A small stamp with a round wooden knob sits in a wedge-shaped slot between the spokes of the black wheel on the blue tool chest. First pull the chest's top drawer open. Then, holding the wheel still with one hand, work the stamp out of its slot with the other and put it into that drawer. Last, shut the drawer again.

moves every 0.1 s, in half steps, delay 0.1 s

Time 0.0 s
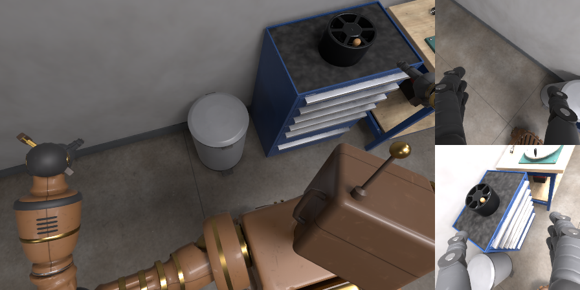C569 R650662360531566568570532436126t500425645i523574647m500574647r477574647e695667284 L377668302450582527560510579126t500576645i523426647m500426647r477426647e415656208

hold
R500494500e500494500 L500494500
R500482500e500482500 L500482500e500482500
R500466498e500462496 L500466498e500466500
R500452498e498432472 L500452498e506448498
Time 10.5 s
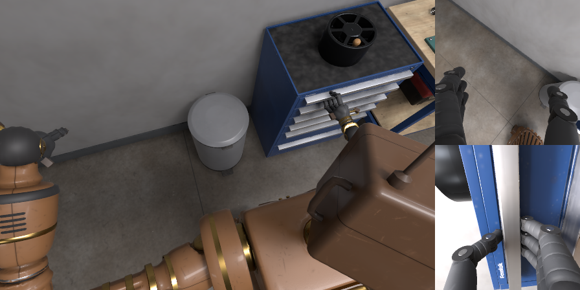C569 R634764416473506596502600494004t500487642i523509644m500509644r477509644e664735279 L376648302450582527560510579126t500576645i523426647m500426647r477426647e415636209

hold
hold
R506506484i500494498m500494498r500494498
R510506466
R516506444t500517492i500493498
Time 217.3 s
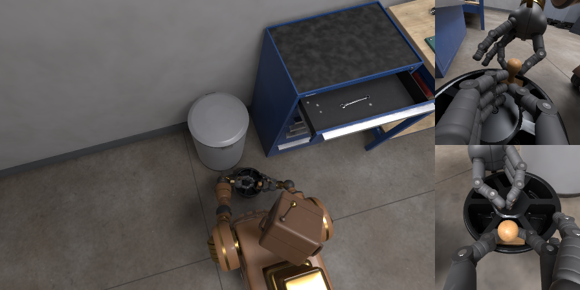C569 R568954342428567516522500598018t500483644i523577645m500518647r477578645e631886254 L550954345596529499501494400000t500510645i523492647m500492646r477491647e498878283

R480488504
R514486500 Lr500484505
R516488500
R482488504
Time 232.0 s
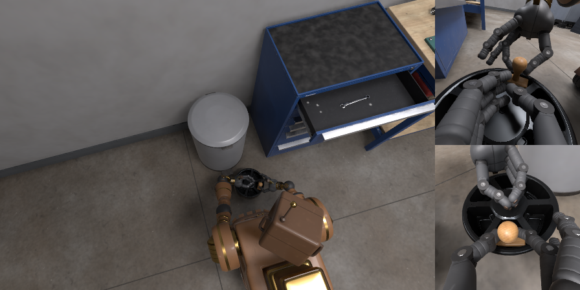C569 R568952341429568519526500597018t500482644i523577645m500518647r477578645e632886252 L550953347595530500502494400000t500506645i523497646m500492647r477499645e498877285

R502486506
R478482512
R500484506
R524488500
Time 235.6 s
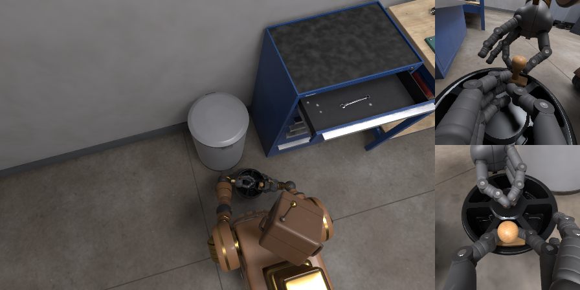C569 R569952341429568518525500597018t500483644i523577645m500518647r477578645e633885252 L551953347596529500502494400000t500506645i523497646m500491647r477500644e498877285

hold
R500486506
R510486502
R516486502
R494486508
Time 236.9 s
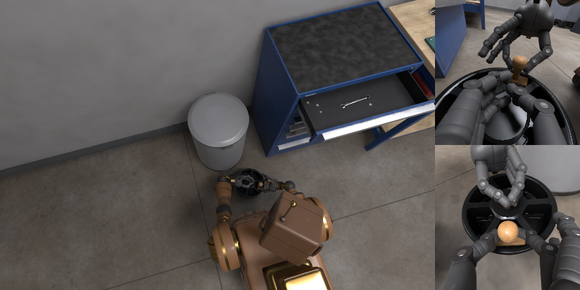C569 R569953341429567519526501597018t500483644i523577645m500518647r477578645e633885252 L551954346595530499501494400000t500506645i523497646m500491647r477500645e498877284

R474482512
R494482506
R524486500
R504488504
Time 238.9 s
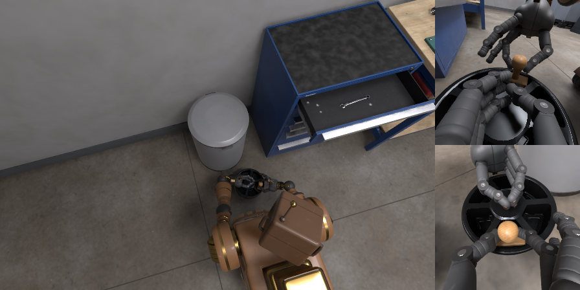C569 R569952341429567519526501597018t500483644i523577645m500518647r477578645e633885252 L551954346595530499501493400000t500506645i523497646m500491647r477501644e498877284

R476484512
R496482506
R524486498
R504488504
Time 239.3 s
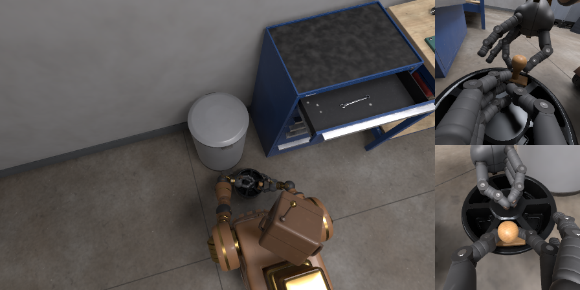C569 R569952341429567519526501597018t500483644i523577645m500518647r477578645e633885252 L551954346595530499501493400000t500506645i523497646m500491647r477501644e498877284

R476484512
R496482506
R526486498
R506486504
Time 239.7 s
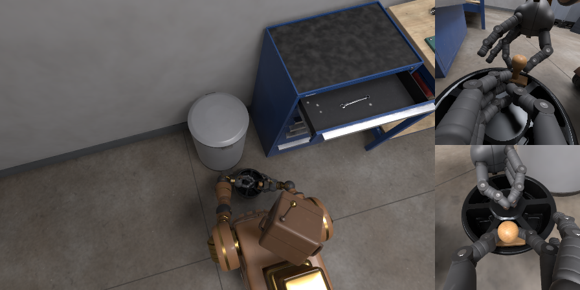C569 R569952341429567519526501597018t500483644i523577645m500518647r477578645e633885252 L551954346595530499501493400000t500506645i523497646m500491647r477501644e498877284

R476482510
R496482506
R524488498
R504488504
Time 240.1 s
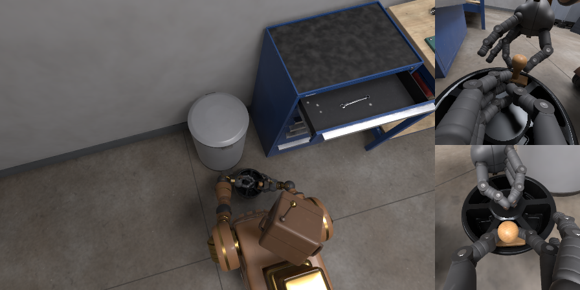C569 R569952341429567519526501597018t500483644i523577645m500518647r477578645e633885252 L551954347595530499501493400000t500506645i523497646m500491647r477501644e498877284

R476482510
R498482506
R526488498
R504488504 Lm500504499
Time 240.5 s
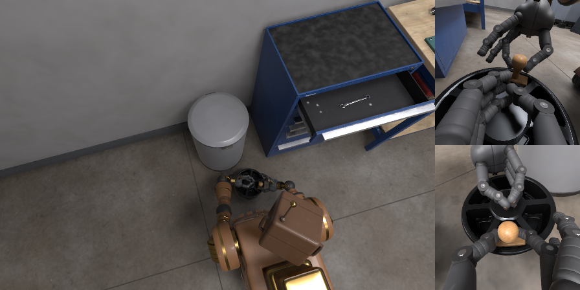C569 R569952341429567519526501597018t500483644i523577645m500518647r477578645e633885252 L551954346595530499501493400000t500506645i523497646m500491647r477501644e498877284

R476482510
R496482506
R526488498
R506488504
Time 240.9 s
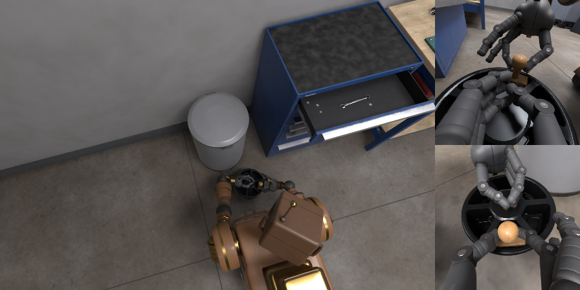C569 R569952341429567519526501597018t500483644i523577645m500518647r477578645e633885252 L551954346595530499501493400000t500506645i523497646m500492648r477502644e498877284

R476484510
R496484504
R526488498
R506488504
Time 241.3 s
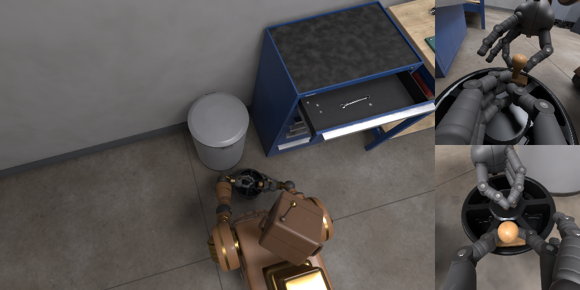C569 R569952341429567519526501597018t500483644i523577645m500518647r477578645e633885252 L551954346595530499501493400000t500506645i523497646m500492648r477502644e498877284

R476482510
R496482504
R528488496
R518488500
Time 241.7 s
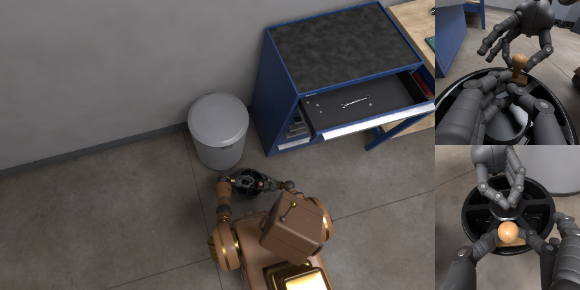C569 R569952341429567519526501597018t500483644i523577645m500518647r477578645e634885252 L551954346595530499501493400000t500506645i523497646m500492648r477502644e498877284

R496484506
R492484506
hold
hold
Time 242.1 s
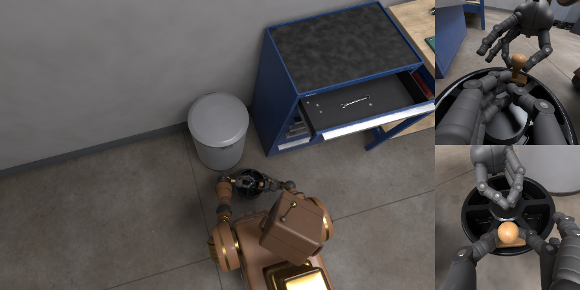C569 R569951341429568519526500597018t500483644i523577645m500518647r477578645e633885252 L551953347596530500502494400000t500506645i523497646m500492648r477502643e498877285

R512488500
R518488498
R494488504
R472484510
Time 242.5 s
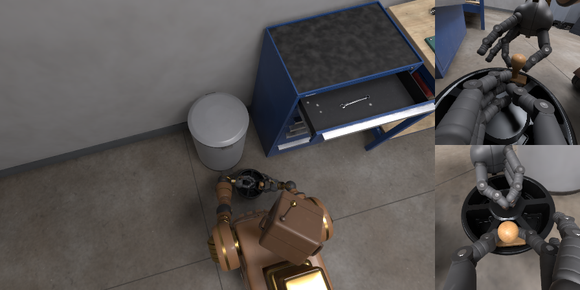C569 R569951341429567519526500597018t500483644i523577645m500518647r477578645e633885252 L551954347596530500502493400000t500506645i523497646m500492648r477502644e498877285

R496484504
R526488498
R506490502
R476486508
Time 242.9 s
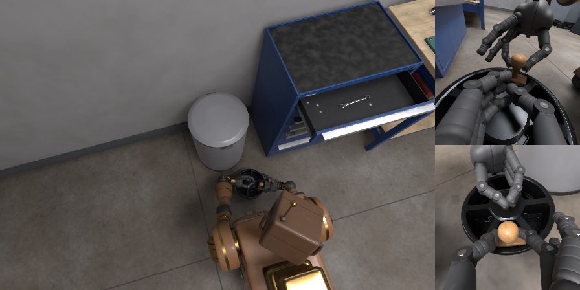C569 R569951341429567519526500597018t500483644i523577645m500518647r477578645e633885252 L551954346595530499502493400000t500506645i523497646m500492648r477502643e498877284

R496484504
R526488498
R506490502
R476486508
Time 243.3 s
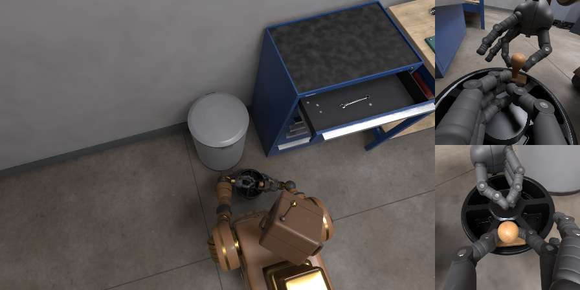C569 R569951341429567519526500597017t500483644i523577645m500518647r477578645e633885252 L551954346595530499502493400000t500506645i523497646m500492648r477502643e498877284

R496484504
R526488496
R506490502
R478486508
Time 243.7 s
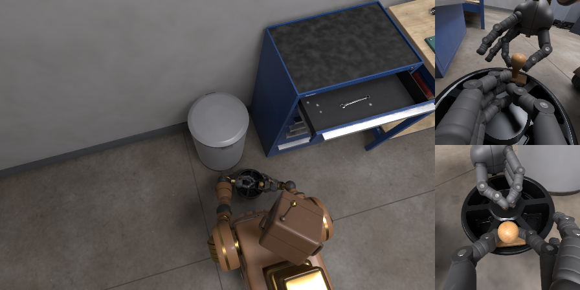C569 R569951341429567519526500597017t500483644i523577645m500518647r477578645e633885252 L551954346595530499502493400000t500506645i523497646m500492648r477502643e498877284

R498486504
R526490496
R506490502
R476484508
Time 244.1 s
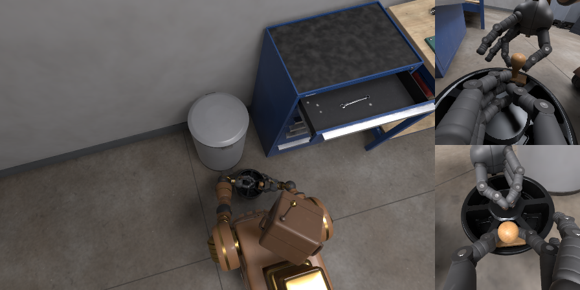C569 R569951341429567519526500597017t500483644i523577645m500518647r477578645e633885252 L551954346595530499502493400000t500506645i523497646m500492648r477502643e498877284

R496484502
R526490496
R506490502
R478486508
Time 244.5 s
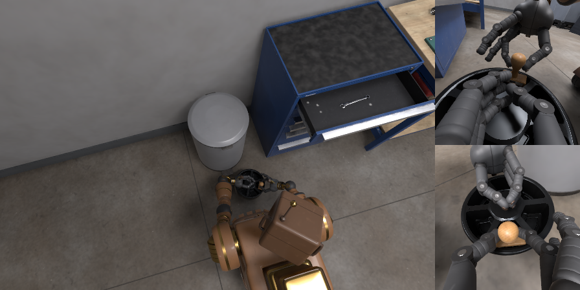C569 R569951341429567519526500597017t500483644i523577645m500518647r477578645e633885252 L551954346595530499502493400000t500506645i523497646m500492648r477502643e498877284

R498486502
R526490496
R506490502
R478486508
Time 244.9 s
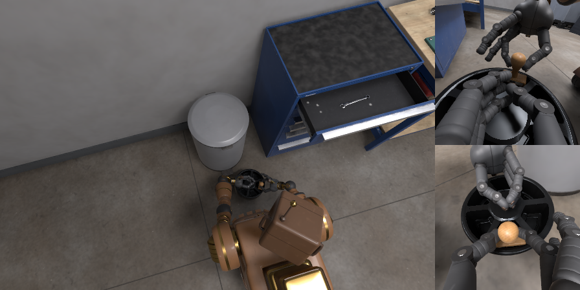C569 R569951341429567519526500597017t500483644i523577645m500518647r477578645e633885252 L551954346595530499502493400000t500506645i523497646m500492648r477502643e498877284

R498486502
R526490496
R506490502
R478486508
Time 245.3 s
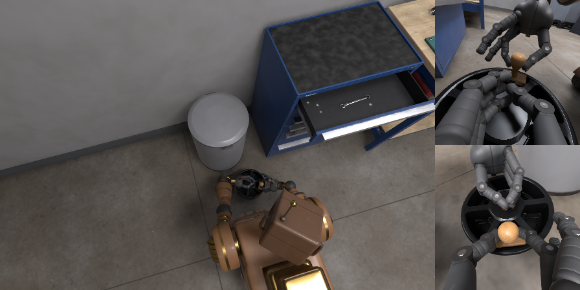C569 R569951341428567519526500597017t500483644i523577645m500518647r477578645e633885252 L551954346595530499502493400000t500506645i523497646m500492648r477502643e498877284

R498486502
R526490496
R506490500
R478486508
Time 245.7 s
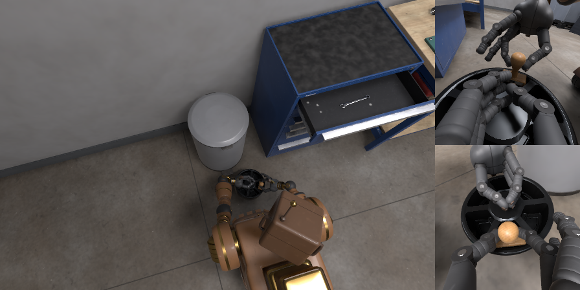C569 R569951341428567519526500597017t500483644i523577645m500518647r477578645e633885252 L551954346595530499501493400000t500506645i523497646m500492648r477502643e498877284

R498486502
R526492496
R506492500
R478486508
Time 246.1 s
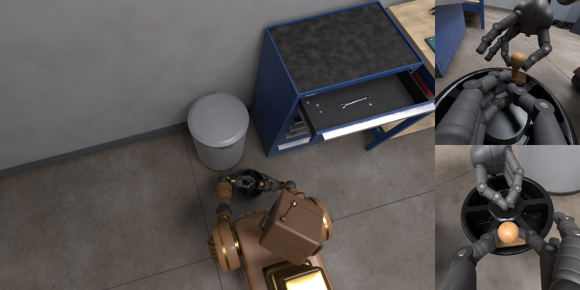C569 R569951341428567519526500597017t500483644i523577645m500518647r477578645e633885252 L551954346595530499502493400000t500506645i523497646m500492648r477502643e498877284

R498486502
R526490496
R506492500
R478486508
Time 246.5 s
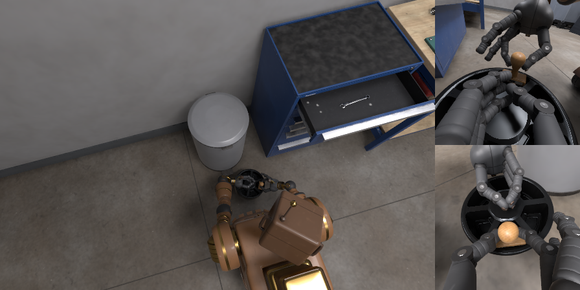C569 R569951341428567519526500597017t500483644i523577645m500518647r477578645e633885252 L551954346595530499502493400000t500506645i523497646m500492648r477502643e498877284

R498486502
R526490494
R506492500
R478488508
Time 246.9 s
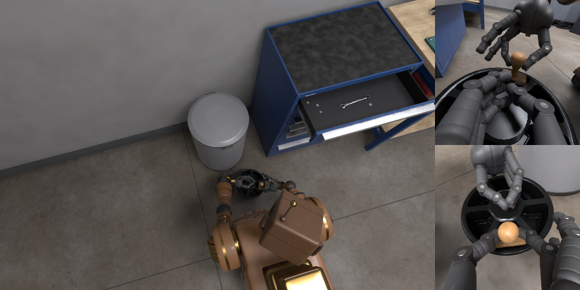C569 R569951341428567519526500597017t500483644i523577645m500518647r477578645e633885252 L551954346595530499502493400000t500506645i523497646m500492648r477503643e498877284

R498488502
R526490494
R506490500
R478488508
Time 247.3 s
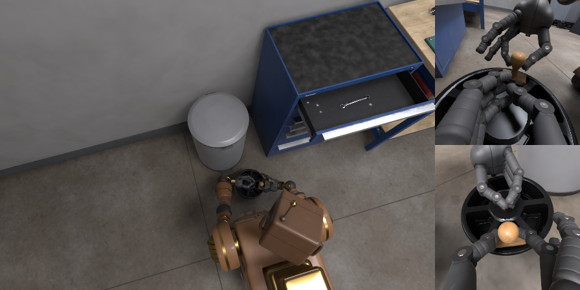C569 R569951341428567519526500597017t500483644i523577645m500518647r477578645e633885252 L551954346595530499501493400000t500506645i523497646m500492648r477503643e498877284

R498488502
R526492494
R506490500
R478486508
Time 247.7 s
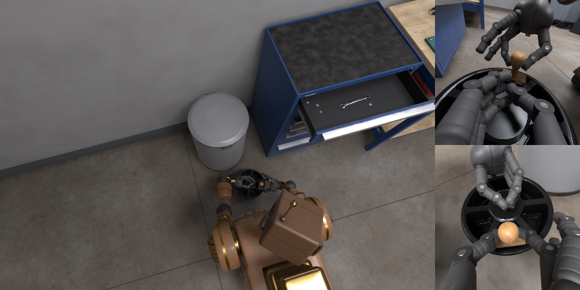C569 R569951341428567519526500597017t500483644i523577645m500518647r477578645e633885252 L551954346595530499501493400000t500506645i523497646m500492648r477503643e498877284

R498488502
R530492494
R520492496
R496488502
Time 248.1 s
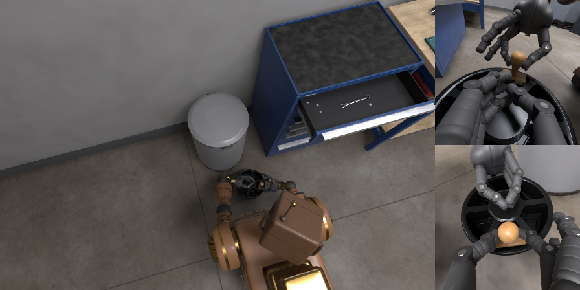C569 R570951341428567519526500597017t500483644i523577645m500518647r477578645e634885252 L551954346595530499501493400000t500506645i523497646m500492648r477502643e498877284

R492488502
hold
hold
R512492498
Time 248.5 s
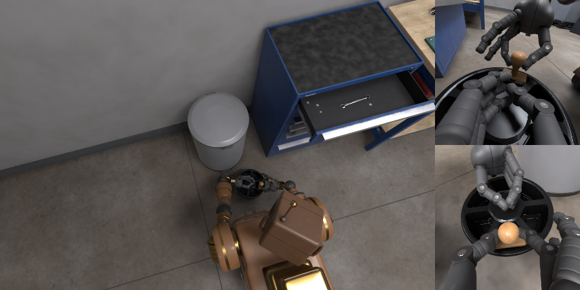C569 R569950341429567519526500597017t500483644i523577645m500518647r477578645e633885252 L551954346595530499501493400000t500506645i523497646m500492648r477503643e498877285

R520490496
R496490502
R474488508
R498488502
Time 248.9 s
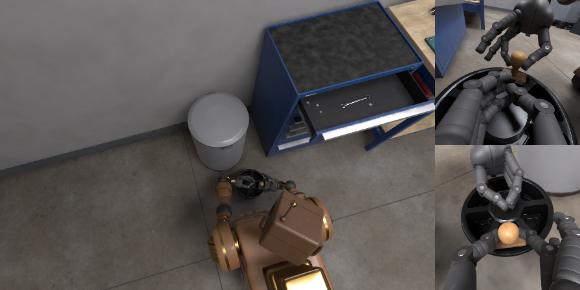C569 R568950342429567519526500597017t500484644i523577645m500518647r477578645e632886252 L550954347595530500502494400000t500506645i523497646m500492648r477503642e498877285

R526492494
R506492500
R476488508
R498488502
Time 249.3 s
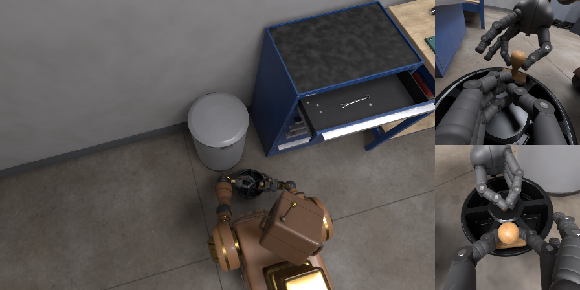C569 R568950342429567519526500597017t500484644i523577645m500518647r477578645e632886252 L550954347595530500502494400000t500506645i523497646m500492648r477503642e498877285

R526492494
R506492500
R478488506
R498488500
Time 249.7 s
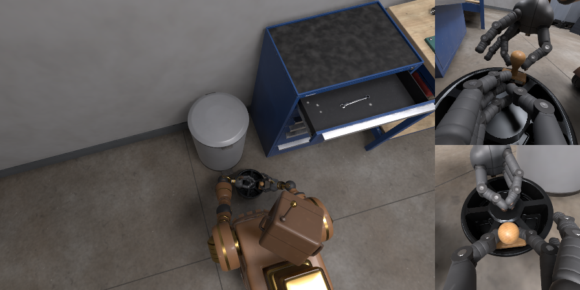C569 R568950342429567519526500597017t500484644i523577645m500518647r477578645e632886252 L550954347595530500502494400000t500506645i523497646m500492648r477503642e498877285

R526492494
R506492500
R476488508
R498488502
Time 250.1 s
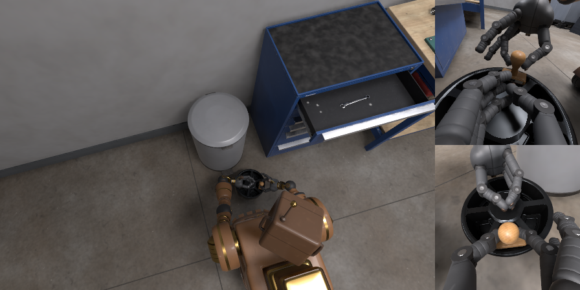C569 R568950342429567519526500597017t500484644i523577645m500518647r477578645e632886252 L550954347595530500502494400000t500506645i523497646m500492648r477503642e498877285

R526492494
R506492498
R478488506
R498488502
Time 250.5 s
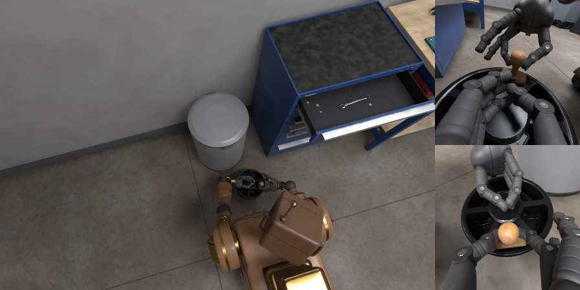C569 R568950342429567519526500597017t500484644i523577645m500518647r477578645e632886252 L550954347595530500502493400000t500506645i523497646m500492648r477504642e498877285

R526492494
R506492500
R478488506
R498490502
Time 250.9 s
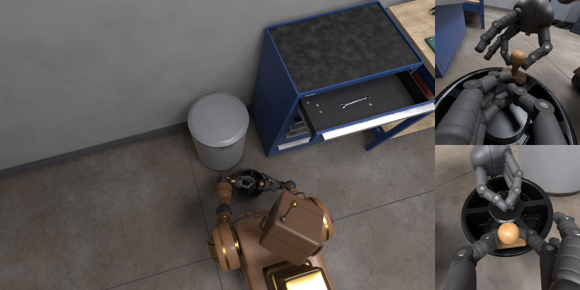C569 R568950342429567519526500597017t500484644i523577645m500518647r477578645e632886252 L550954347595530500502493400000t500506645i523497646m500492648r477503642e498877285

R526492494
R506492500
R476490506
R498490500
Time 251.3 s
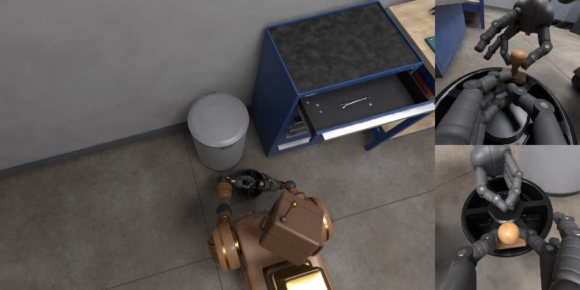C569 R567950342429567519526500597017t500484644i523577645m500518647r477578645e632886252 L550954346595530500502493400000t500506645i523497646m500492648r477503643e498877285

R528492494
R508492500
R478492506
R498504496
